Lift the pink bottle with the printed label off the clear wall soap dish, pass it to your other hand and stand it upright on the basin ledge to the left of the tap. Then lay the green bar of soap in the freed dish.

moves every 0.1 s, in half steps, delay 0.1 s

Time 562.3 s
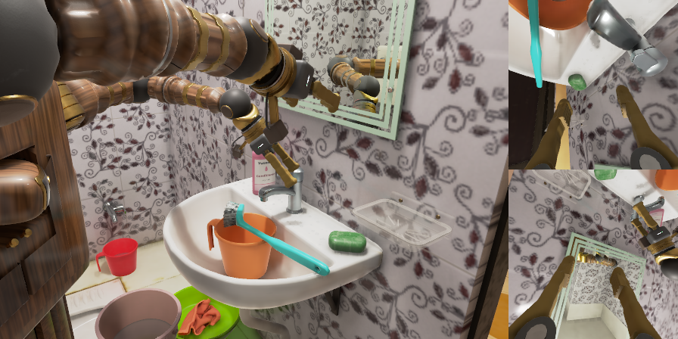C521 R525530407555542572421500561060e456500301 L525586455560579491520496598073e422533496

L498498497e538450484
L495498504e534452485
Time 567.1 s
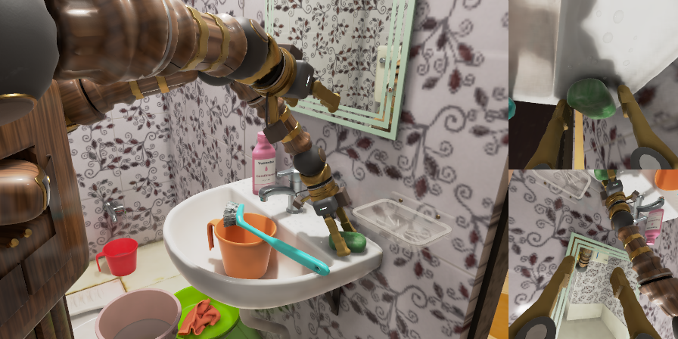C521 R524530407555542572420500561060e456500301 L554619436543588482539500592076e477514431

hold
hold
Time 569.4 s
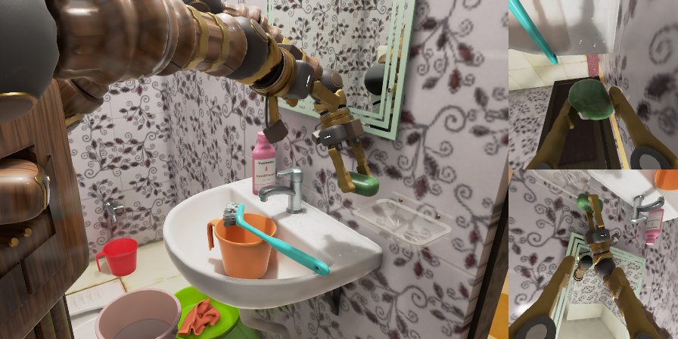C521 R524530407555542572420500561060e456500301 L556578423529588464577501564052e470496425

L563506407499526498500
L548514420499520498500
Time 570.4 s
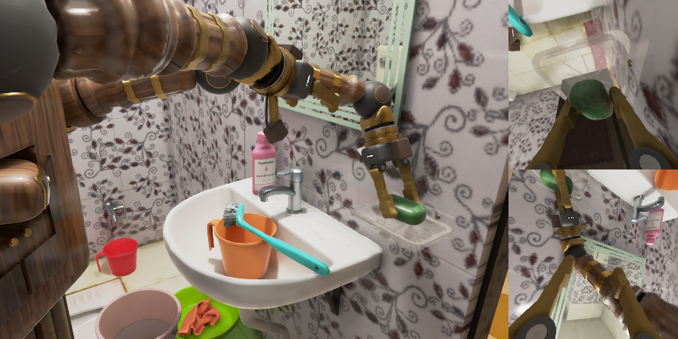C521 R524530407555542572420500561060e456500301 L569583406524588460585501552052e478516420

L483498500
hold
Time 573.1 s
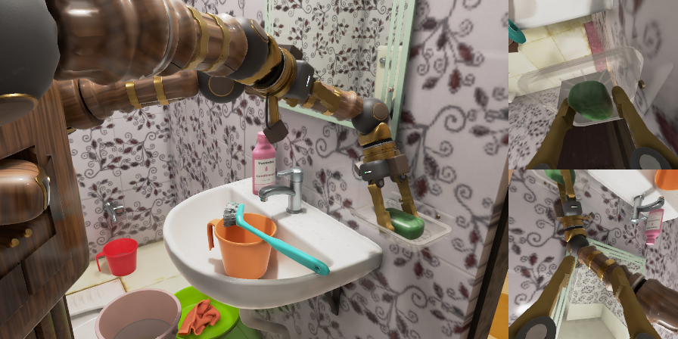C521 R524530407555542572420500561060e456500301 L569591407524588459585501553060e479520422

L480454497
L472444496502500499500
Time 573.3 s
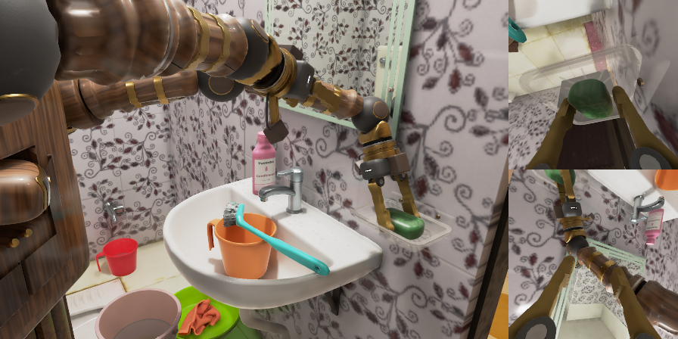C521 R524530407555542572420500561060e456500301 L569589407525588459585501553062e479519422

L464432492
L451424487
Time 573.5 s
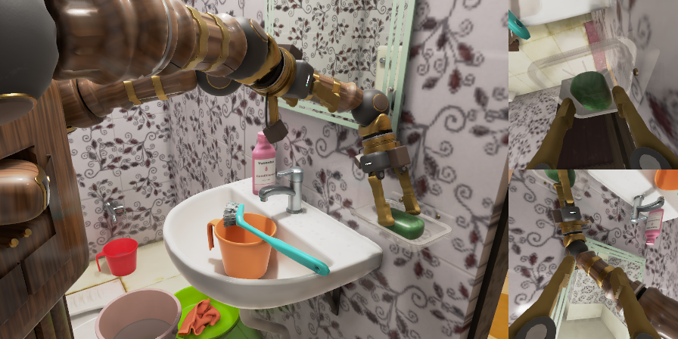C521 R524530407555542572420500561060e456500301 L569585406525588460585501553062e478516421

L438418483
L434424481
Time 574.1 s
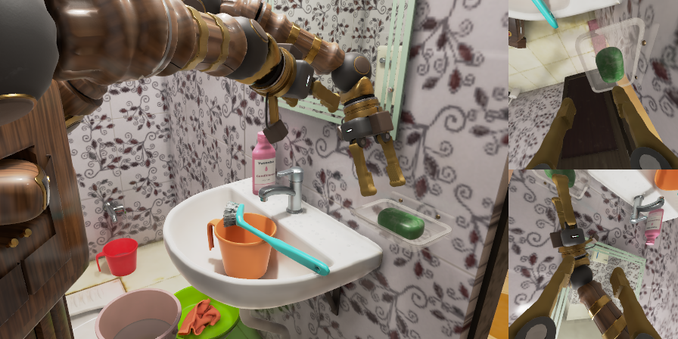C521 R524530407555542572420500561060e456500301 L556567402525588460585500553062e467490419

hold
hold
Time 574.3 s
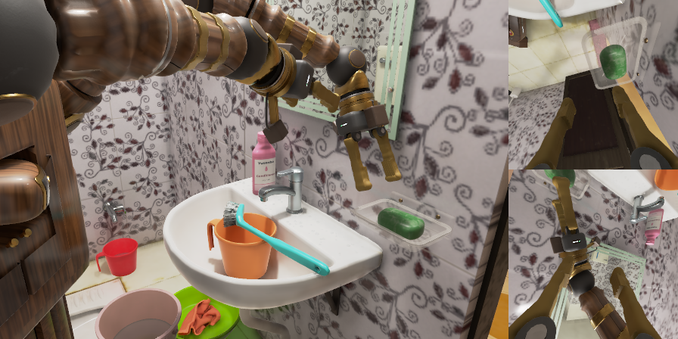C521 R524530407555542572420500561060e456500301 L555566402525588460585500553062e466488418

hold
hold
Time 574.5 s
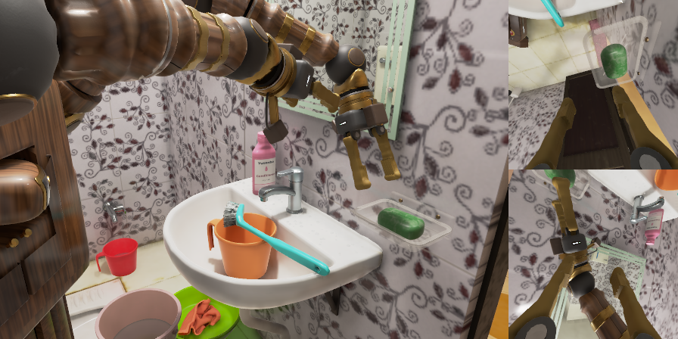C521 R524530407555542572420500561060e456500301 L554566402525588460585500553062e466488418

hold
hold
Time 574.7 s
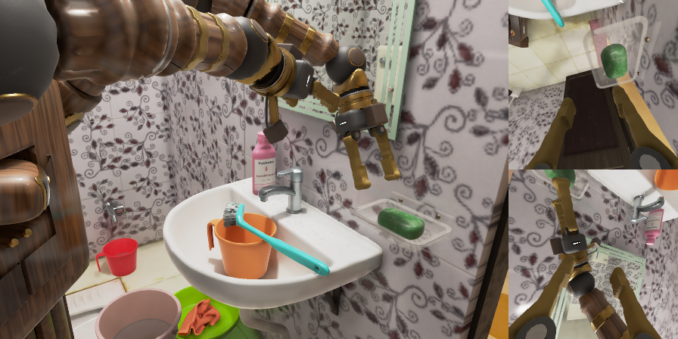C521 R524530407555542572420500561060e456500301 L554566402525588460585500553062e466488418

hold
hold
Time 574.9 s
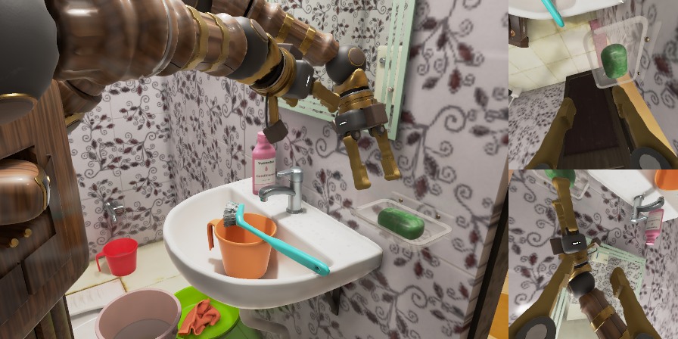C521 R524530407555542572420500561060e456500301 L554566402525588460585500553062e466488418

hold
hold
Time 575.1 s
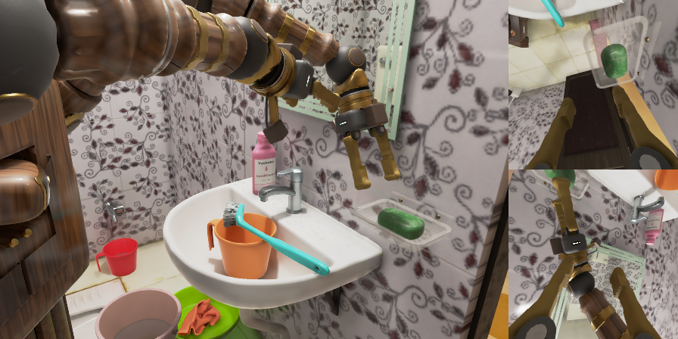C521 R524530407555542572420500561060e456500301 L554566402525588460585500553062e466488418

done
